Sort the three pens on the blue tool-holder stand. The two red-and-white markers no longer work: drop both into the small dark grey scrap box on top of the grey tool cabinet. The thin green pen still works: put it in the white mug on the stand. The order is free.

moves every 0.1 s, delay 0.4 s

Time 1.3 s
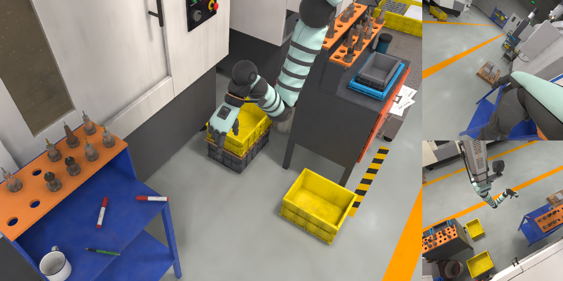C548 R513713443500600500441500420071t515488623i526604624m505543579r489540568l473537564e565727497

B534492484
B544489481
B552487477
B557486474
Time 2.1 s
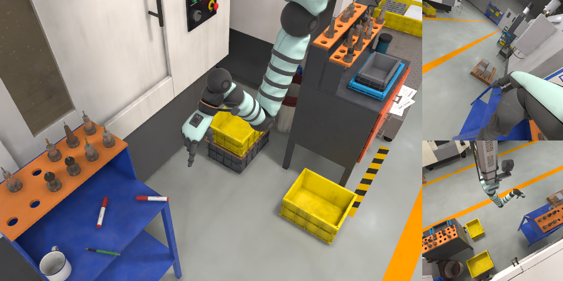C548 R489713433500600500435500424072t515488623i526605625m505544574r489540566l473538559e547727486

B551487476
B544489480
B535491484
B524495489
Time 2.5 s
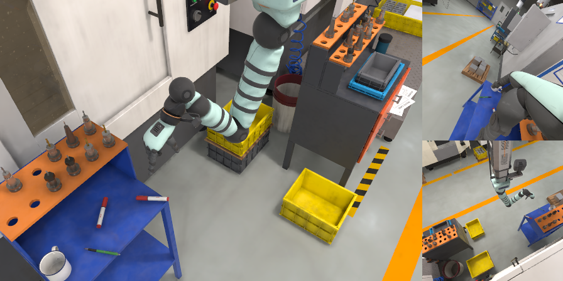C548 R460713424500600500429500430072t515488623i526605625m505544574r489540566l473538559e523727471

B512499494
hold
hold
hold
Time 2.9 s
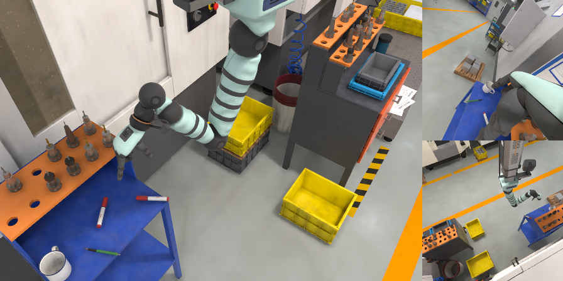C548 R440713420500600500425500434072t515488623i526605625m505544574r489540566l473538559e504727463

hold
hold
R500501500
R500505500e500505500
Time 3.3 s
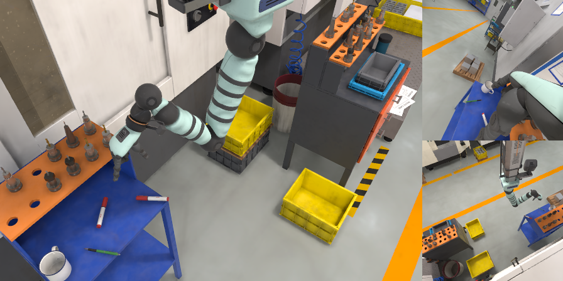C548 R439713419500600500424500435072t515488623i526605625m505544574r489540566l473538559e501727461

R500510500e499511500
R500515500e499516499
R500520500e500519500
R500524500e503522502
R500525500e504522502
R500522500e502521501
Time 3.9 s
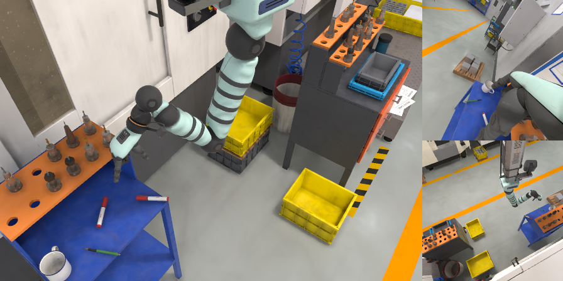C548 R439716419500600500424500435072t515488623i526605625m505544574r489540566l473538559e501729461

R500520500e500520500
R500519500e499520500
R500520500e500520500
R500520500e500520500
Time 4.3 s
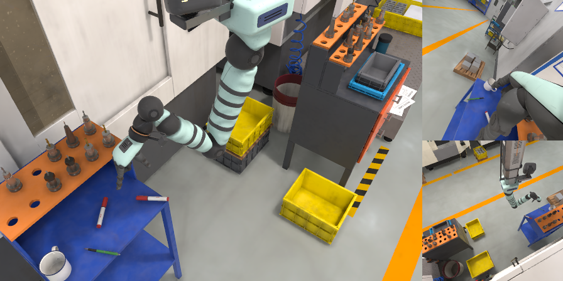C548 R439726419500600500424500435072t515488623i526605625m505544574r489540566l473538559e503739462

R500519500e499520500
R500519500e499520500
R500520500e500520500
R500520500e500520500
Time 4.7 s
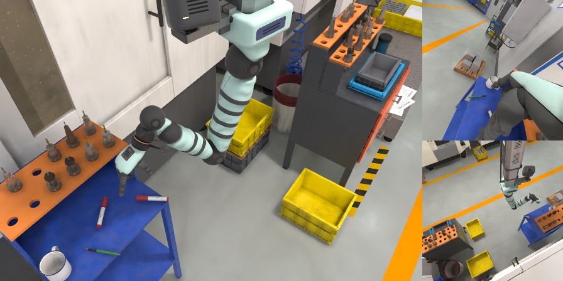C548 R439735419500600500424500435072t515488623i526605625m505544574r489540566l473538559e503748462

R500520500e500520500
R500519500e499520500
R500520500e500520500
R500519500e500520500
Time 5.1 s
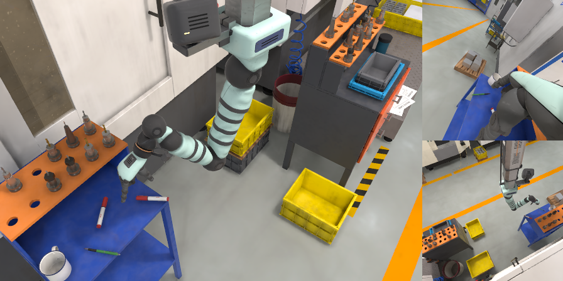C548 R439744419500600500424500435072t515488623i526605625m505544574r489540566l473538559e503757462

R500519500e499520500
R500517500e497519498
R500512500e495516497
R500506500e497509498
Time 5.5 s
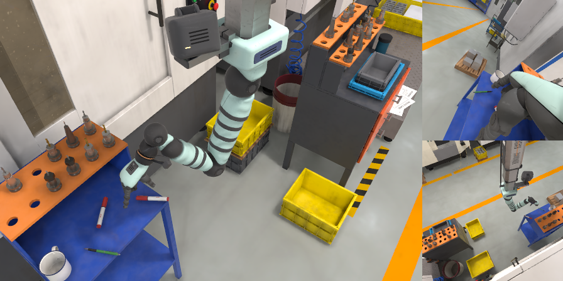C548 R439753419500600500424500435072t515488623i526605625m505544574r489540566l473538559e503766462

hold
R500501500
hold
hold
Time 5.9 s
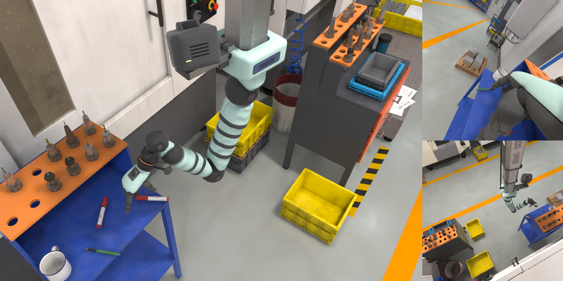C548 R439760419500600500424500435072t515488623i526605625m505544574r489540566l473538559e501774461

hold
R494506496501500501500t500503501i500497501
R486512491503500503500t500507501i499493501
R479518486504500504500t500509501i499490501
R473524483504500505500t500510500i499490500
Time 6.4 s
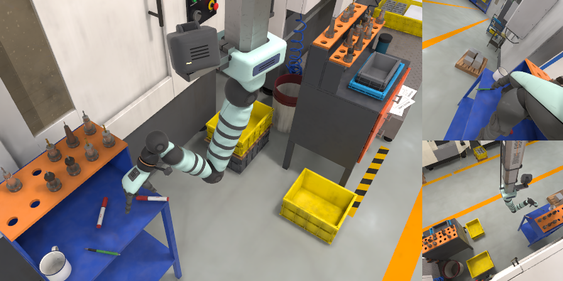C548 R439761419500600500424500435072t515488623i526605625m505544574r489540566l473538559e501775461

R469528481503500506500t500510499i499491498
R467530479501500506500t500511493i499490493
R467531479499499507500t500511489i499490489
R466532481498498507500t500510486i499491487
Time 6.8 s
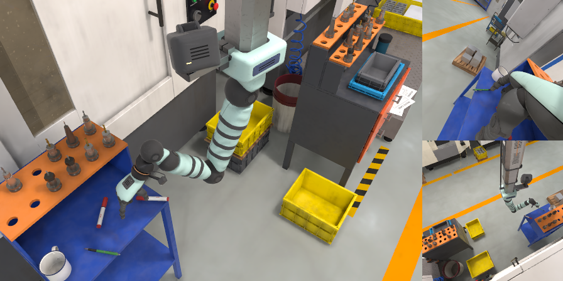C548 R431767415496600505424500435059t515496624i525596626m505544574r489540566l473538559e501775461

R466532483498498507500t500509490i499491491
R464531483498497507500t500510495i499491495
R465528485498495504500t500510499i499490499
R467524487498494501500t500504499i500496499r500500499
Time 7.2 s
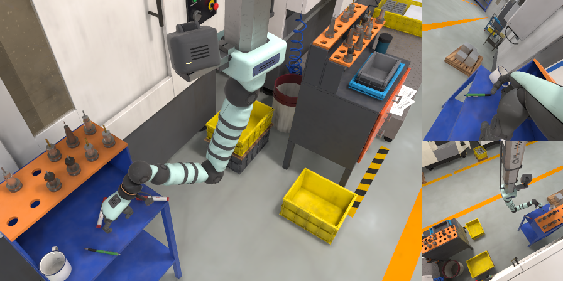C548 R416781406487599506425494434036t515511616i524581617m505544574r489540566l473538559e501774460

R473518490499494500500t501509497i500492496m500500498r500500497l500500498
R481513494499494499500t500499500i500498500m500500501r500499500l500499500
R491507497499496498500t500500501m500500501r500500501l500500501
Rl500500501
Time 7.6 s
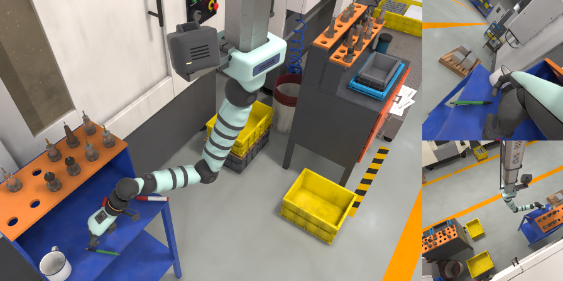C548 R401794398480598504430489430018t515523609i523569610m505544574r489540566l473538559e496772459

R500500500t500506498i499493497m500500498r500501499l500501499
Rt500501500i500500501m500499500r500500501l500501500
R499500500i500502501m500500501r500500501l500500501
R496501498500498499500t500498501m500500501r500500501
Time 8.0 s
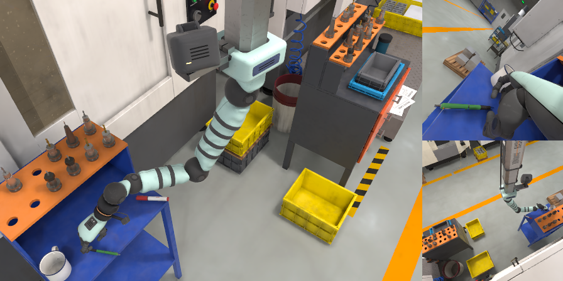C548 R394799396482598502435489425015t516525608i523566609m505544574r489540566l473537559e487769458

R493503498501495497500
R489504499501492494500
R489505499501491492500
R491505500500492492500
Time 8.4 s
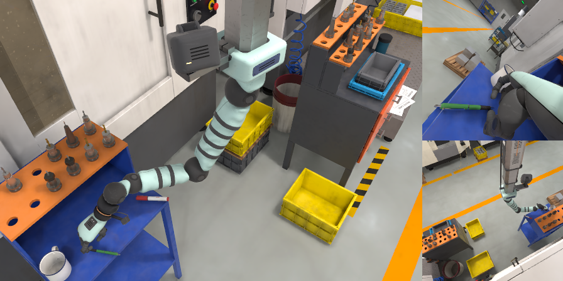C548 R394799396482598501435489425013t516526608i523566610m505543574r489540567l473538560e486768458

R495505500499493493500
R498506501499495494500
R499506501499496495500
hold
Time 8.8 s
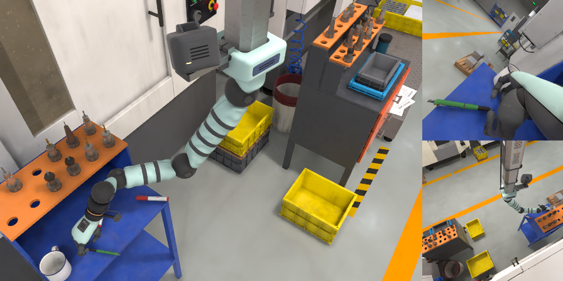C548 R390801395491600501444496418014t516526608i523567610m505543575r489540567l473538560e476762458

R500501500
hold
hold
R499505499
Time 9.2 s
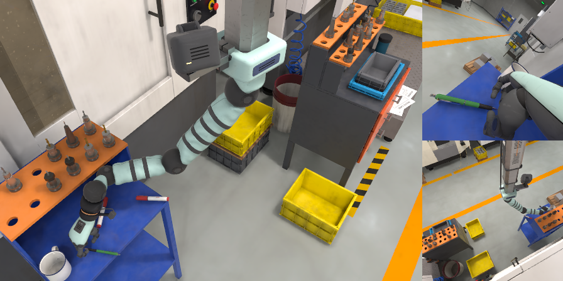C548 R389803395499600500450500414014t516526608i523567610m505543575r489540567l473538560e467756458

R499510499
R500512499
R500511499
R500510499
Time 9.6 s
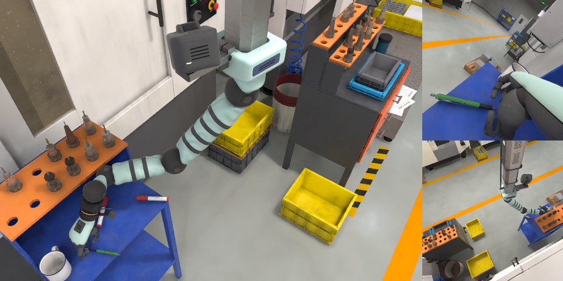C548 R389804395499600500450500414014t516526608i523567610m505543575r489540567l473538560e466755458

R500508500
hold
Rl500500499
hold
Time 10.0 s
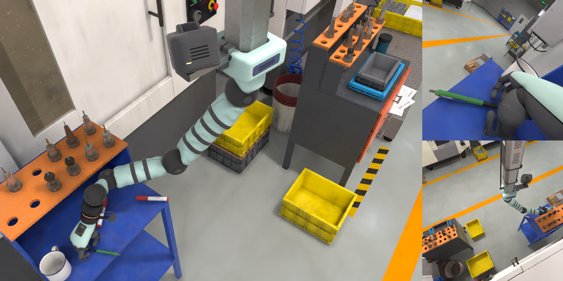C548 R389809395500600500450500414014t516526608i523567610m505543575r489540567l473538560e467756458

hold
Rt500504501i500497501
Rt500505501i500496501
Ri500496501
Ri500495500
Ri500495500
Rt500502500i500495500
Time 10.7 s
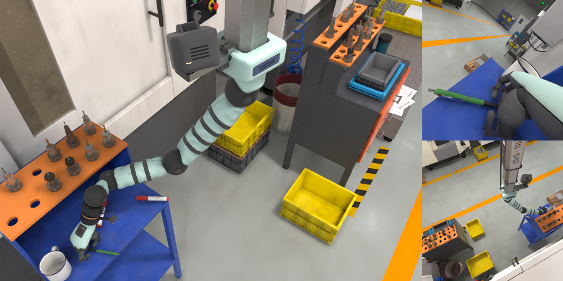C548 R389810394499600500450499413013t516527608i523566609m505543575r489540567l473538559e468756458

Rt499502501i499496501
Rt499503501i499496501
Rt500503501i500496501
Rt500504500i500498500
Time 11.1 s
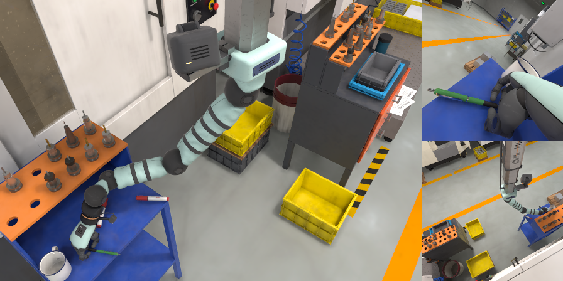C548 R389810395499600500450499414005t516531608i522559609m505543575r489540567l473538559e468756458

Rt500502499i500498498m500500499r500500499
Rt501505497i500494496m500500497r500500497l500500498
Rt501508496i499491495
Ri499492496m500500497r500500497l500500497
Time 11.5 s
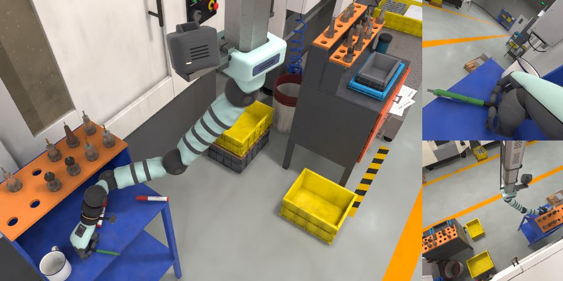C548 R389809394499600500450499414000t515534608i522554610m505543575r489540567l473538559e468756458

R501498500501500501500t501509497i499492496m500500497r500500497
R502489500502500503500m500500497r500500497l500500498
R501478499502500506500t502509497i499491495m500500497r500500497l500500498
R497470497502499510500
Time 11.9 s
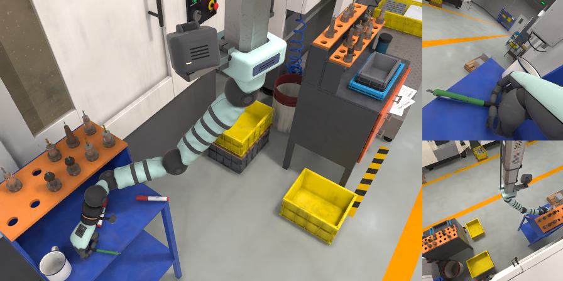C548 R389810395499600500450499414000t515535607i521553608m505544572r489540564l473538558e468756458

R493466493502497513500m500500497r500501497l500501498
R488462489502495515500
R481461485502495516500m500500497r500501498l500501498
R476463483501495516500
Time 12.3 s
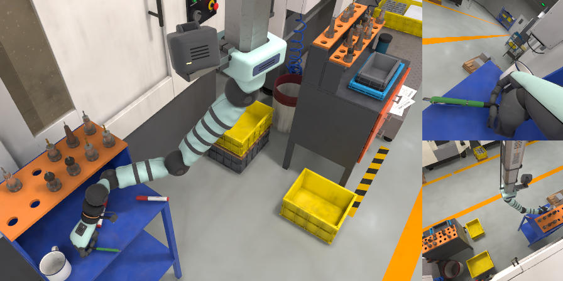C548 R389805394494600502450499414000t514536607i521553609m505544568r489540560l473538555e470758457

R473464480501496516500t503509496m500501498r500501498l500501498
R470465480501496517500
R470468479502496517500
R469470480502496517500
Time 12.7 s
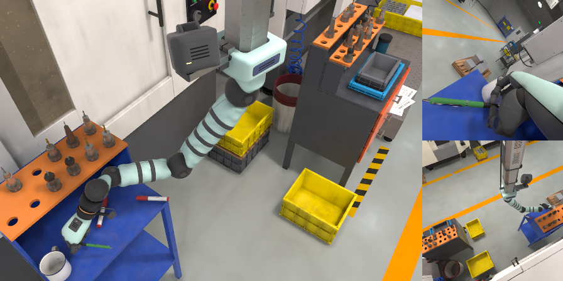C548 R383788390472596503456491410000t514536607i521553609m505544565r488541557l473539553e471758454

R470475481502497517500
R473483484503498516500
R478491488503499514500
R482497491502500512500
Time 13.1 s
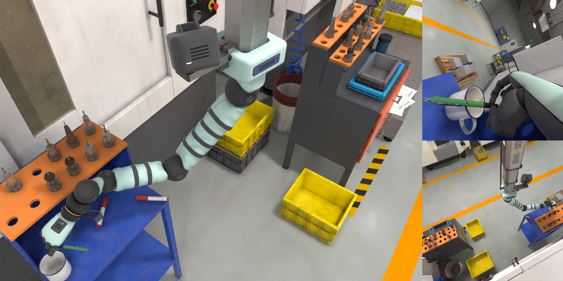C548 R369772381449586503466483408000t515536607i521553609m505545563r488542556l472540551e468753448

R487501495501500510500
R492503497501499508500
R495502499
R498501499500500502500
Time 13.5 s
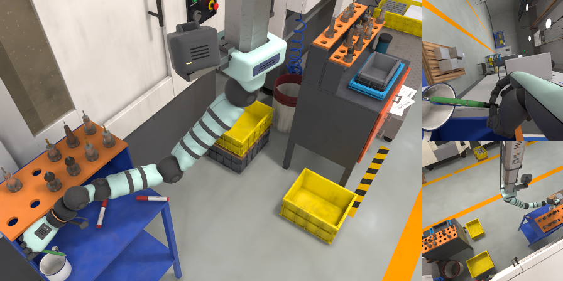C548 R356763374430572504474479406000t515536607i521553609m505545563r488542556l472540551e465747442

hold
hold
hold
R502507500500499502500
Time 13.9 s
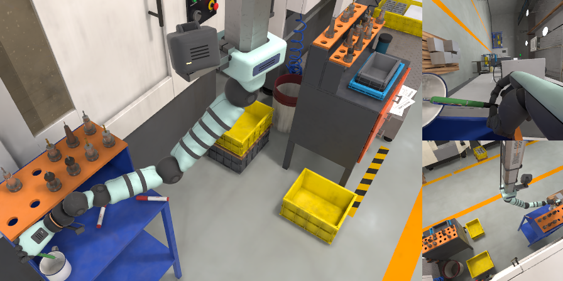C548 R352764372423563504477478405000t515536607i521553609m505545563r488542556l472540551e464746440

R505516499500499505500
R508525499500499508500
R509528498500498510500
R509527499500498509500
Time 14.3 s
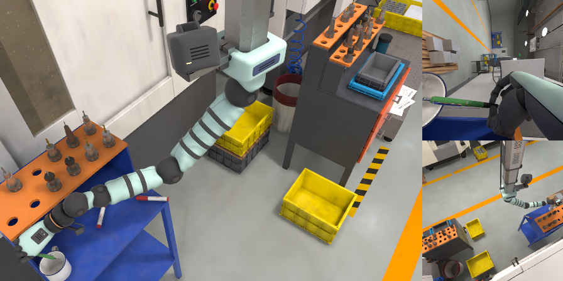C548 R351764372422563504477478405000t515536607i521553609m505545563r488542556l472540551e465746440

R507523499500498508500
R505517498500498506500
R504512499500499504500
R502507499
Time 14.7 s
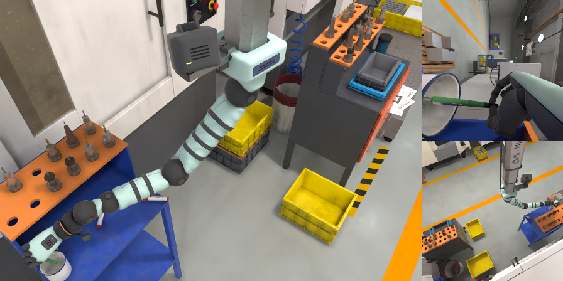C548 R354773371416554502482476405000t515536607i521553609m505545563r488542556l472540551e470752442

R501502500500500501500
hold
hold
Rt503507497i500492495
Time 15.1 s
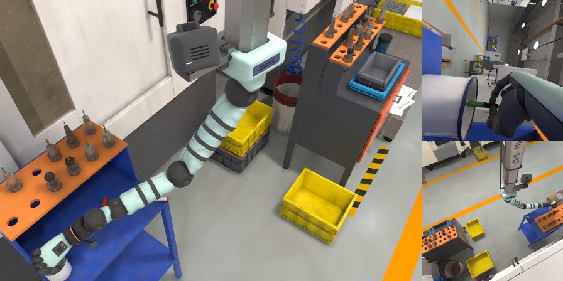C548 R356781371411545500486474404000t515536607i521553609m505545563r488542556l472540551e473755443

R500499500t501502499i500497498
R501499500t500499500i500501500
R502498500
R506493500i500501500
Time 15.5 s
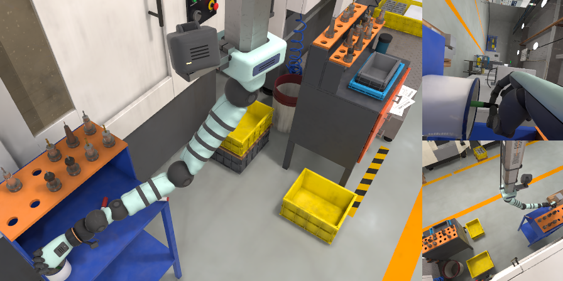C548 R357781371410545500487474404000t515536607i521553609m505545563r488542556l472540551e473755443

R512488501t500499500
R518484504t500497500i500503500
R522482508t500492501i501509499m500499503r500499503l500499502
R520483509t500490501i501512500m500500506r500498506l500499504
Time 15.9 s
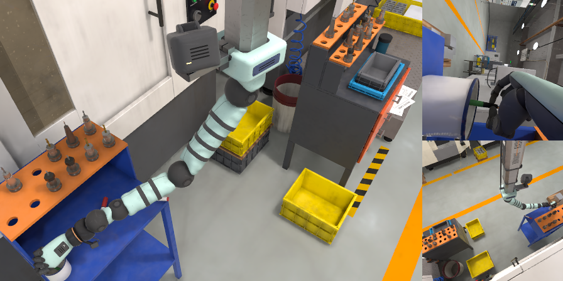C548 R357781371410545500487474404000t515534608i522554610m505545563r488542556l472540551e474756443

R516488508t501491500i501510500m500500506r500497506l500498506
R508494505t501496500m500500506r500499506l500499505
Rt501500500m500499505r500500505l500499504
R500500500
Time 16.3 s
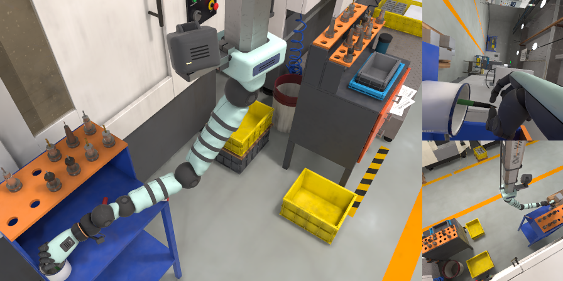C548 R364774373411545500487474404005t515531608i522558609m505544564r488542556l472539551e480762446

Rt500501500m500500502
Rt500499500i500502500l500500501
R501501505499502498500
R503503511497505496500
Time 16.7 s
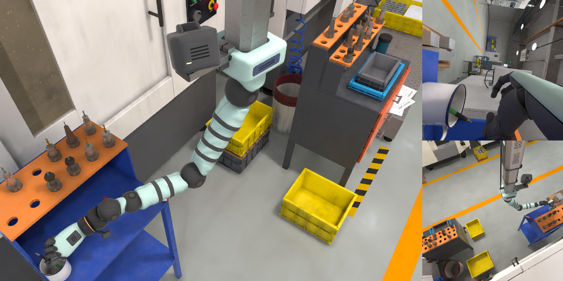C548 R369771375411545500487474404017t515523608i523568609m505544572r489540564l473538558e484764448

R506505518495508494500
R507506522494511492500
R508507526493512491500
R508507527492513491500
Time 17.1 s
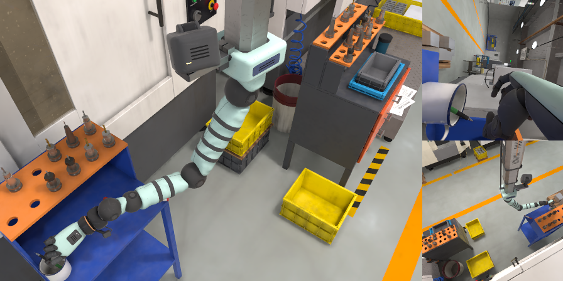C548 R369771377411547502484473405018t516523608i523570609m505544574r489540566l473537559e485765448

R508508528492514491500
R508508527492514491500
R508509526492513490500
R508510526492513490500
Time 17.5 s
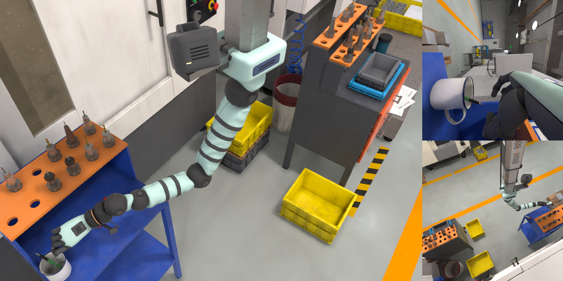C548 R373774387419558510465467412019t516523608i523570609m505544574r489540566l473537559e489768451

R508511526493514490500
R509511526493513490500
R508511525492513490500
R508513526492514490500
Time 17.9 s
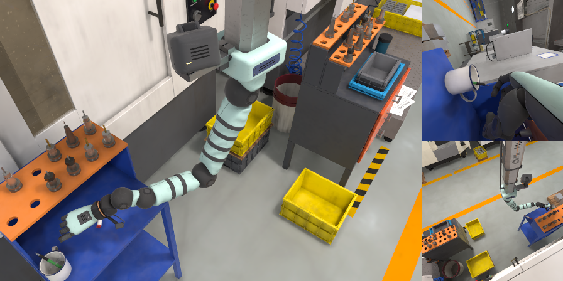C548 R377779400432571517443463426019t516523608i523570609m505544574r489540566l473537559e494770453

R508514525493513490500
R509513526493513490500
R508513526492514490500
R508514524492514490500
